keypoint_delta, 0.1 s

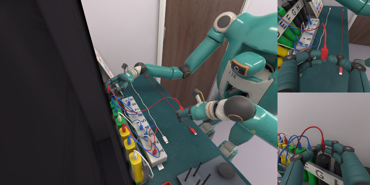R -155 420 525, -62 0 -79, -79 -1 62, 4, tips 0 -12 144, 12 9 146, -12 9 146. L 164 462 404, -43 70 57, 84 8 53, 10, tips 0 15 129, 12 -13 131, -12 -11 130. Base. Camera 633, -3 65 76, 100 4 0

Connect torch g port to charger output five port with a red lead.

R501502501496501503503501498t500528484i500479489m500478488 L500500500492500495508502505t500492496i500508496m500506497 B500500500
